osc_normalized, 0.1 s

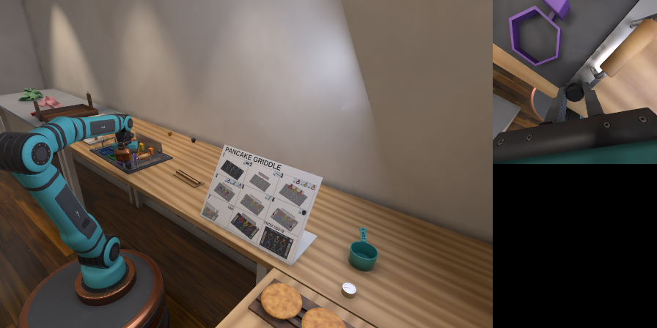R 359 162 37, 0 0 -100, 74 -67 0, 28. Base. Camera -375 -1085 695, 74 52 -43, 58 -81 3

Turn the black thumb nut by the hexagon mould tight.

[0.000, 0.000, 0.000, 0.000, 0.000, 0.000, 0.65, 0.000, 0.000, 0.000]
